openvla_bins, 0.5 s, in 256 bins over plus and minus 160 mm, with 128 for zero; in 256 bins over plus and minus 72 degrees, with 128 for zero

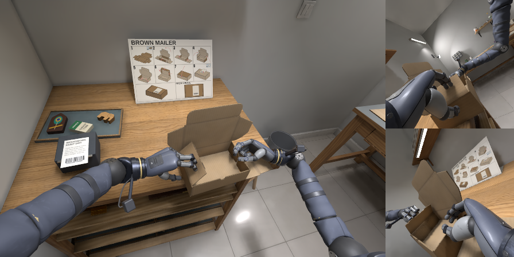R 173 104 700, -89 37 -25, -45 -79 42, 11, tips 20 36 123, 23 63 125, 7 61 125, -10 41 65, -21 39 59. L -22 140 600, 56 40 73, -75 61 25, 51, tips 15 -13 124, 23 -79 125, 6 -79 125, -10 -40 66, -21 -40 59. Base. Camera 1437, 11 -71 -70

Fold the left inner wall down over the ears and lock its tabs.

128 128 128 128 128 128 43 128 128 128 128 128 128 128 128 128 128 128 128 128 128 128 143 138 146 120 112 143 142 128 128 128 128 127 128 129 128 128 128 128 128 128 128 128 128 128 128
